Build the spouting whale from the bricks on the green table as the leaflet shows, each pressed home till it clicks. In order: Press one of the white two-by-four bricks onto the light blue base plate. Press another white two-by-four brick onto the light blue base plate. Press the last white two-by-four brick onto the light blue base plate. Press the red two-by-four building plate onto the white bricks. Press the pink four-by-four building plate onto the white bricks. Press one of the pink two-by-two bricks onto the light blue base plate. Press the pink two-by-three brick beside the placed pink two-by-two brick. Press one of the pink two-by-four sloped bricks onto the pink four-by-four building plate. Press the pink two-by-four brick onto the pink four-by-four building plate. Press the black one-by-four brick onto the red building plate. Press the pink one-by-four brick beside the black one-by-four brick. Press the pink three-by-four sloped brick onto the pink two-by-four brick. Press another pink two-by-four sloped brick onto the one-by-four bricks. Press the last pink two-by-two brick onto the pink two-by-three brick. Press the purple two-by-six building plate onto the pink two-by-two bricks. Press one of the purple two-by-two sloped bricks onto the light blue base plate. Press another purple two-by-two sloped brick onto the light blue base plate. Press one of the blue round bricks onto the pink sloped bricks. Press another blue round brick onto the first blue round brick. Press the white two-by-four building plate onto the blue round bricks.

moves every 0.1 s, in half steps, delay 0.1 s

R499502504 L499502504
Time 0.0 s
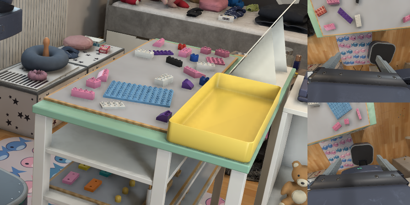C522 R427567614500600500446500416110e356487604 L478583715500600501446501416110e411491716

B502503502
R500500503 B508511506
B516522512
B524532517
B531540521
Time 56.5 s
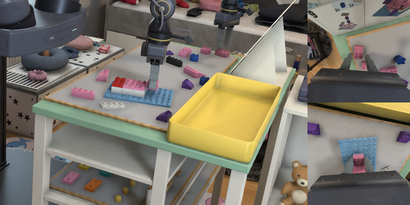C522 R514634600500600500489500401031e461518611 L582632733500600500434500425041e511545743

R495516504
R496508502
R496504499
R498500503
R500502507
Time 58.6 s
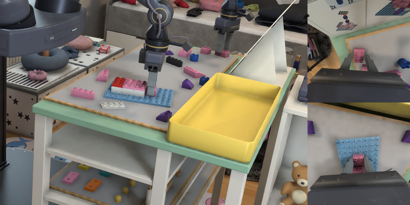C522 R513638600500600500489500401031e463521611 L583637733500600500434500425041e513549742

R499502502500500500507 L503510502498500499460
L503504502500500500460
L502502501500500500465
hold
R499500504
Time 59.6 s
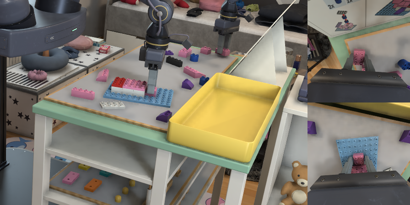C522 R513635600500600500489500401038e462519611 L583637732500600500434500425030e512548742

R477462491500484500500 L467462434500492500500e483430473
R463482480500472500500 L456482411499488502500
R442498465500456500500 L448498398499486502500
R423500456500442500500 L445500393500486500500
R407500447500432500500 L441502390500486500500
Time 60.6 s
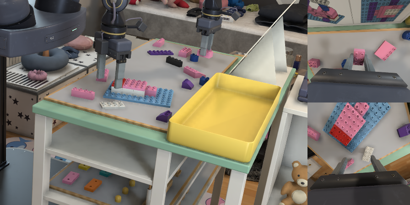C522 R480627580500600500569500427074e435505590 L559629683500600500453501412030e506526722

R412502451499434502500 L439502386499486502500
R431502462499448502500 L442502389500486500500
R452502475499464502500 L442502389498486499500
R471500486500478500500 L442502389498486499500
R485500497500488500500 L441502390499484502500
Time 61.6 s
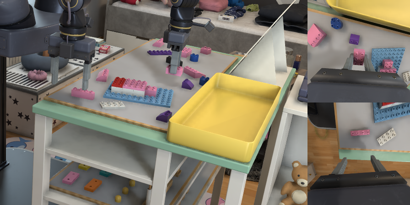C522 R458627566500600500597500477074e417502581 L529629624500600500478500403030e495527684

L448502408500488500500
L458502425499490502500
L471504449497492500500
L480506470
L490506490
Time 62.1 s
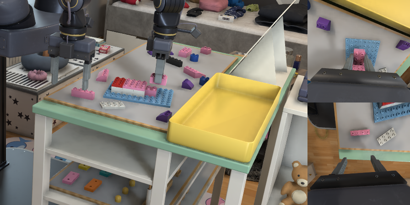C522 R458627566500600500597500476074e417502581 L517629601500600500488500401030e487535668

hold
hold
L499500504
L499502504
L498508506
L498514506
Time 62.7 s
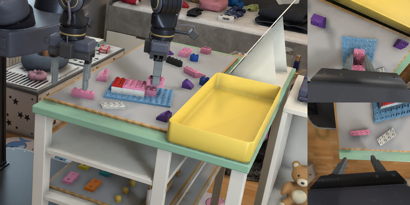C522 R458627566500600500597500476074e417502581 L516630599500600500488500401030e486536667

L495516506
L494512505
L495506506
L497504508
L496504505
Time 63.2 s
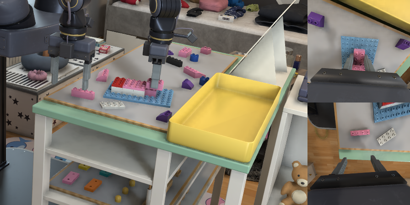C522 R458627566500600500597500476074e417502581 L516632600500600500488500401030e486537666

L497504500
L496512502
L496518505
L497524508
L497528508
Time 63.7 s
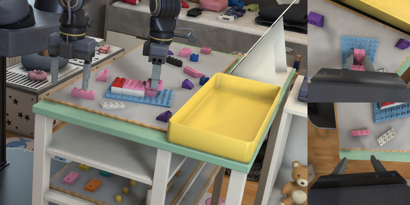C522 R458627567500600500597500476074e418502581 L515633600500600500488499401030e486537666

L498512506
L498504506
hold
hold
hold
L498502506502500501515
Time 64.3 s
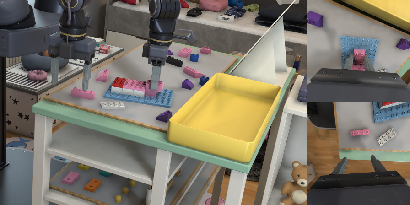C522 R458627566500600500597500476074e417503581 L515633600500600500488500401030e486538666

L498502506502500501507
hold
hold
L499494504
L499480504
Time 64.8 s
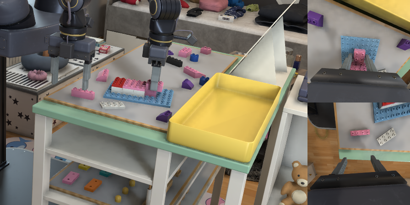C522 R459627566500600500597500476074e417502581 L515634600499600500488500401037e486538666

L500468507
L499464514
L498474533500500500536
L500488557
L504498587500502500500
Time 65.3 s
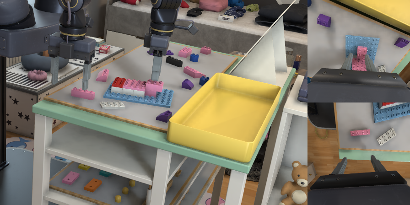C522 R458627566500600500597500476074e417502581 L515626604500600500488500401037e486532669

L506502611500504500500
L505502630500504500500
L504504634500504500500e508454560
L505504635500504500500e507460562
L506506638500504500500e504464562
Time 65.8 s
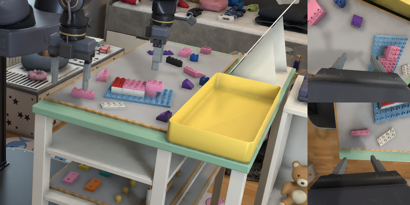C522 R458627566500600500597500476074e417502581 L517627633500600500485500401073e489518686

L506506638500504500500e501466560
L505508635500504500500e499472559
L505508635502504501500e498476558
L505510635502504501500e495480558
L504510637e492480559
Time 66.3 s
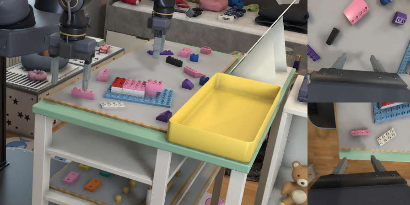C522 R458627566500600500597500476074e417503581 L518628668500600500481500402073e491509708

L504510637500504500500e491482560
L507510634500504500500
L506510638502504501500
L505510635502504501500
L506508638500504500500
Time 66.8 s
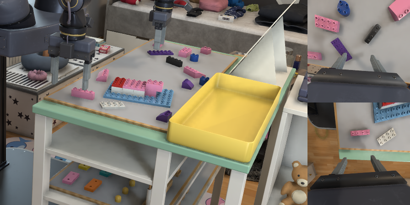C522 R459627566500600500597500476074e418502581 L519630703500600500478500402073e490506730

L507508634500504500500
L505508635500504500500
L505506622
L505504608500504500500
L505504585
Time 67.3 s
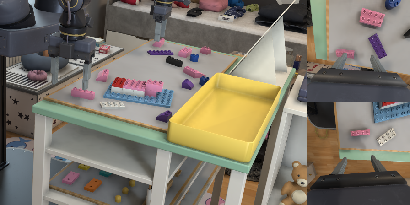C522 R458627567500600500597500476074e418503580 L520632735500600500475500403073e486507750

L503504557
L502502531
L501502516
hold
hold
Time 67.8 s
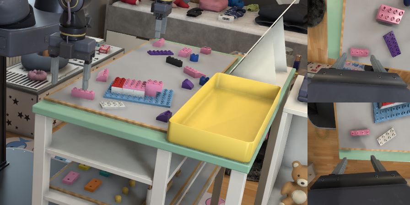C522 R458627566500600500597500476074e418503580 L521632746500600500474500403073e483508756

hold
L500512500500502500500
L500524500502504501500
L500534500
L500534503500502500500
L500528503
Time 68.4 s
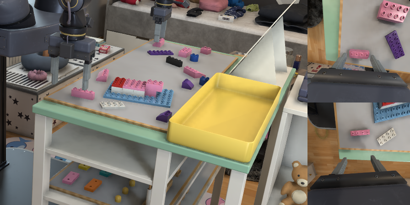C522 R459627566500600500597500476074e418503580 L521637745500600501472501404073e486510756

L502518504500500500460
L500510503500500500460
L500504503500500500460
hold
hold
hold
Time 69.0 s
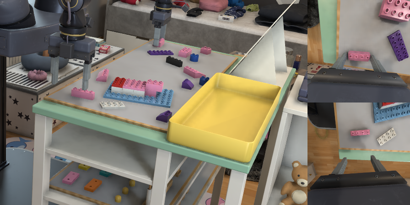C522 R458627566500600500597500476074e418503580 L521640745500600501472501404073e489513756

hold
L500502503500500500460
L500500503500500500490
L500488500500502500490
L499472494498506499490
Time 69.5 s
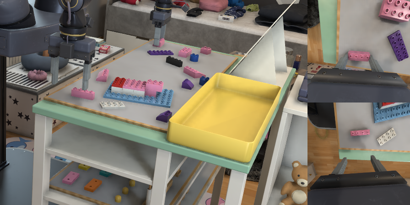C522 R459627566500600500597500476074e418503580 L521639745500600501472501404062e489513756

L498448476498516499500
L495434456500528500500
L491444427502544501500
L489466403499560502500
L488486387499570502500e505486456
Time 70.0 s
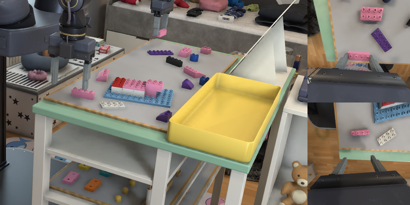C522 R458627566500600500597500476074e418503580 L520627736501600501454501411062e481504752

L487498382499572502500e517496450
L485502375500574500500e525502442
L483502374500576500500
L485500375498576499500
L486502376497576500500
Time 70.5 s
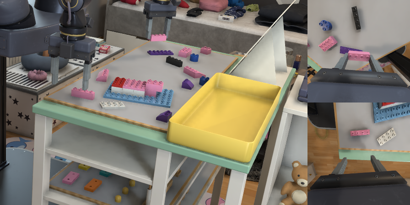C522 R459627566500600500597500476074e417503581 L516625704500600501410501457062e486505742

L486502376499574502500
L486502373500576500500
L485502375498574499500
L485502375498574499500
L485502375499576502500
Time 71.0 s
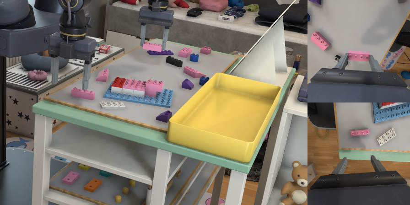C522 R459627566500600500597500476074e417503581 L513625672501600501403500524062e495511727

L484500377499574502500
L485500375497574500500
L485502375498576499500
L485502378498576499500
L484502377498574499500
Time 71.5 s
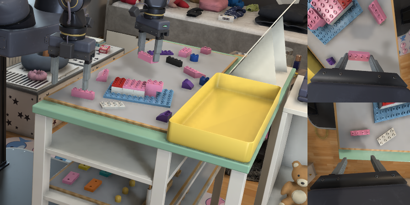C522 R458627566500600500597500476074e417502581 L509625638500600500439500580062e502522707

L484502382498570499500
L485502385498570499500
L488504405498558499500e474566400
L490506429498544499500
L495508456500530500500
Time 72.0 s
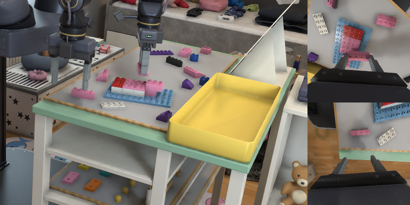C522 R458627566500600500597500476074e417502581 L505625608500600500497500600062e500537685

L496508478500516500500
L498506493497506500500
hold
hold
L499500504500500500500
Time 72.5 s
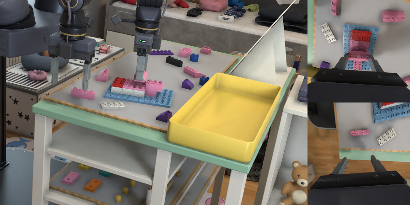C522 R458627566500600500597500476074e417502581 L505627601500600499512501599062e499541679

hold
L500504503
L500514503
L502526501
L503524502
L505516504
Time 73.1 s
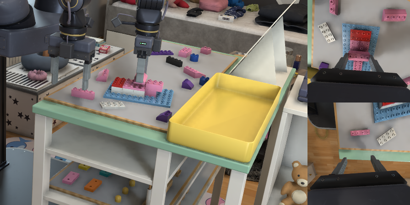C522 R458627566500600500597500476074e417502581 L505629601500600500512500599062e499543678

L504506505
L501504508
L499502504
L500504500
L497514500
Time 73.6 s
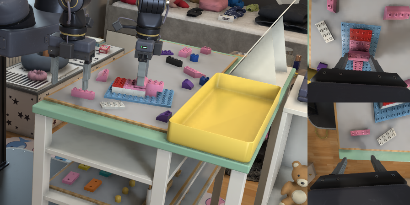C522 R458627566500600500597500476074e417502581 L506631601500600500512501599062e499544678

L495524506
L494530508
L494534508502502501500
L494518508
L495506506
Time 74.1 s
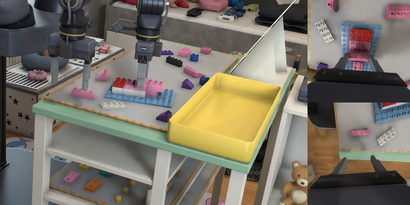C522 R458627567500600500597500476074e418502581 L506632600500600499512501599063e499545677

L495502506
hold
hold
hold
hold
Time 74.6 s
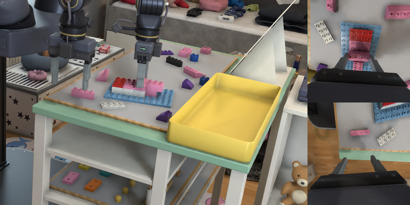C522 R458627566500600500597500476074e417502581 L506632601500600499512501599062e499544678

L499502504502500501514
L499502504502500501507
hold
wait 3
L496498505
L496486505
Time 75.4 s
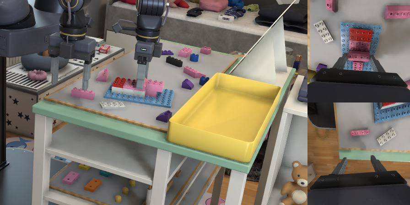C522 R459627566500600500597500476074e417502581 L506632601500600500512500599069e499545677

L499472504
L501466508500496500500
L504468518500490500504
L511482540500474500500
L521494563498460499500
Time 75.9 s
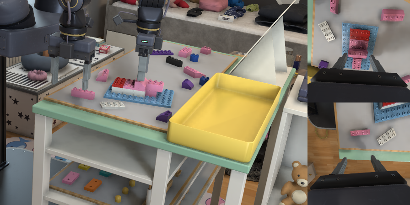C522 R458627566500600500597500476074e417502581 L506626602500600500509500600069e499541679

L530500588500442500500e514476542
L535500608500428500500e514470555
L539502620500420500500e511464560
L539504623500418500500
L541506624500416500500
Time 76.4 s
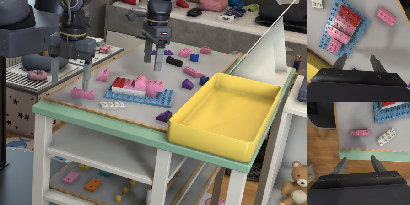C522 R459627567500600500597500476074e417502581 L513625624500600500457500590073e504531698

L541508624500416500500
L539508623502418501500
L540510625502416501500
L539512623500418500500
L540512621500418500500
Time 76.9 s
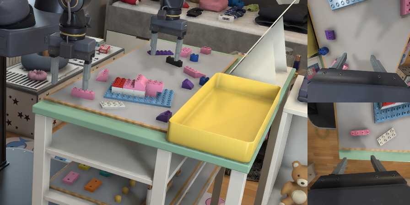C522 R458627566500600500597500476074e418502581 L524626656500600500407500536073e502521718

L542514625500416500500e489484542
L541514624500418500500
L541514624499418502500
L539512623500418500500
L541512624500416500500
